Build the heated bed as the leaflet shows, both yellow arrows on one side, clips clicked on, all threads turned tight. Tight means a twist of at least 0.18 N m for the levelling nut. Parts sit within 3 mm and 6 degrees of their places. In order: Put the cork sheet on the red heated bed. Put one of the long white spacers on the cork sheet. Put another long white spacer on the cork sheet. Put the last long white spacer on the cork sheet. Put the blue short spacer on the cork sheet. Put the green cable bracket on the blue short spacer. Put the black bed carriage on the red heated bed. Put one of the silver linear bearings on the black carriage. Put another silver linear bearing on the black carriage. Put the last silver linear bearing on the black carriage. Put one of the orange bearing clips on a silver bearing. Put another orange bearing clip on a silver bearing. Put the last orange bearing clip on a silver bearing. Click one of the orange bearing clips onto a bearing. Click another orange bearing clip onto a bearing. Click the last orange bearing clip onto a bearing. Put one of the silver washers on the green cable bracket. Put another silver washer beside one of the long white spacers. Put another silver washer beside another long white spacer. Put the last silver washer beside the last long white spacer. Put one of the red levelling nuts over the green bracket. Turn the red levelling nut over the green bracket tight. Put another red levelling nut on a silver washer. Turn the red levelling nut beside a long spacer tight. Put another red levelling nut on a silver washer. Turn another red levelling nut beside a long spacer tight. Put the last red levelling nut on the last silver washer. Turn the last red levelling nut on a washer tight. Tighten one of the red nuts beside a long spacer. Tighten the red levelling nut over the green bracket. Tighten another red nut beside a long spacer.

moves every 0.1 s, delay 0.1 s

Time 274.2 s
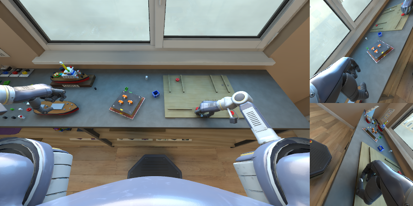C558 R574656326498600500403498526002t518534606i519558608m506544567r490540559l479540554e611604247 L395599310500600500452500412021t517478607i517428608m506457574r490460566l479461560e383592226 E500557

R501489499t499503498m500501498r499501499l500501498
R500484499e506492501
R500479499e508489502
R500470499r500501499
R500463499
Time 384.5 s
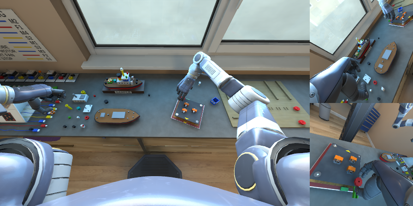C558 R547642353500600500434500425033t514523624i524571625m506572625r490540566l479539560e586584305 L395599310500600500452500412021t517478607i517428608m506457574r490460566l479461560e384592226 E500557

R500503499t500504500m500496500
R501501499500505500500t500503500i500497500m500496500
R501500499500524500500t500499500i500497500e518508485
R501500499501544500500t500503499i500501500m500499499
R502500499501554501500t501507498i499499500m500498499r500500497l500500498e536524457
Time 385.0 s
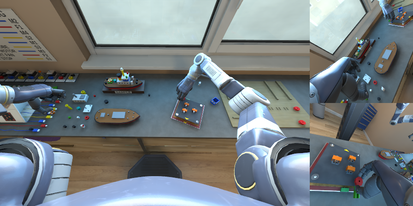C558 R547644353501600500418501443025t515526624i524567625m506567625r490540566l479539560e594588299 L395599310501600500452500412021t517478607i517428608m506457574r490460566l479461560e384592225 E500557

R502499499501556501500t501511497i499497499m500496498l501500497
R501500499500556501500t501509498r500500497
R500500499500555500500i500495499m499494498r500500497l501501497e517522455
R500500499500553500500r500500497
R500500500500550501500r500500497l500500498
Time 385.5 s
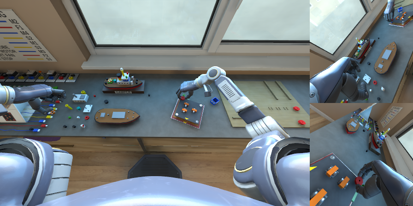C558 R547644354501600500405501532022t515530623i524567625m506567625r490540563l479540556e604599279 L395599310501600500452500412021t517478607i517428608m506457574r490460566l479461560e384592226 E500557

R500500500500548501500i499496499m500495499r500500497l500500498
R500500500500548500500t501508498l500500498
R500500500501550500500r500501497l500501498
R501500500501553500500
R501500500500555500500t501505500i500499500m500498500l500501499e468520513
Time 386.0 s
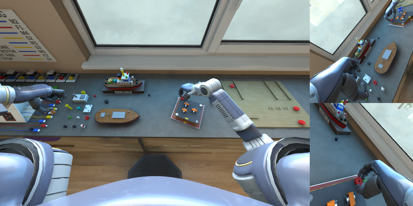C558 R546644354500600500469500595022t514529623i524566625m506565624r490540558l479540553e600610267 L395599310500600500452500412021t517478607i517428608m506457574r490460566l479461560e384592226 E500557

R501501500499556499500r499501500
R501502500499556499500t502504499r499501501l500500501e465505533
R501502500499556499500t503505499r500501502
R501501499500546499500t502503499m501500500r500500501
R500501499500526499500t500501500m500501500r500499499l500500499
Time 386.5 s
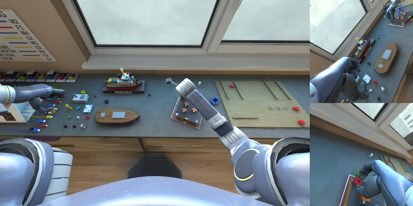C558 R547644354499600500565500576021t513528624i524565625m506564625r490542558l478541553e582616280 L395600310500600500452500412021t517478607i517428608m506457574r490460566l479461560e384592226 E500557

R501500499t500499500i500502500m500502500
R501498499t501497500i500503500m499503500r500500499
R501497499499488500500t501496500i500505500m500504500e510498497
R501498499499466500500t501496500i500502500
R502500499499450500500t501496500i500502500m500503500r500499504l500500502e532502468
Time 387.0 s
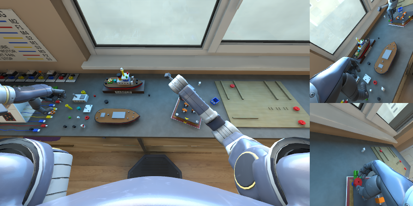C558 R547642354500600500572500570028t513525624i524569625m506568625r490541557l478541552e582616280 L395600310501600500452500412021t517478607i517428608m506457574r490460566l479461560e384592226 E500557

R501500498500445500500t502498501i500501501l500500503
R501499498500445500500i500502501m500502501l501499503e534492472
R500500499500444500500r500500502l500499502
R501500500500445500500t501500500r500500502l501498504
R501500499500449501500r500500502
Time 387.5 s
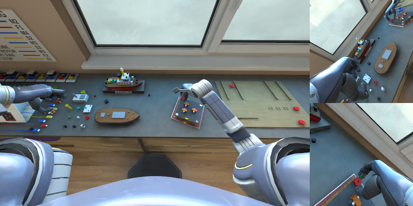C558 R546643354501600499478501597033t514523625i524571626m506571626r490540562l478540555e600610268 L395599310501600500452500412021t517478607i517428608m506457574r490460566l479461560e384592226 E500557

R501499499500451501500r500500502
R501499499500452501500r500500502l500500502
R501499500500452501500r500500502
R501499500500449501500r500500502
R500499500500446501500e489476543
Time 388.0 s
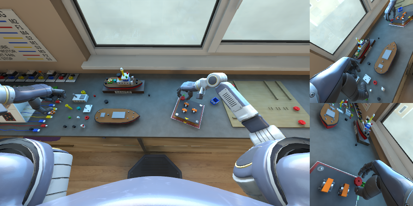C558 R547643353501600500409501541033t515523624i524571626m506571626r490540565l478539560e604598279 L395599310500600500452500412021t517478607i517428608m506457574r490460566l479461560e384592226 E500557

R500498500500445501500
R500498500500444500500
R499499499501444500500
R499499499501446500500t500503500i500497500m500497500e463474542
R500502499500463500500t500505500i500495500m500494500
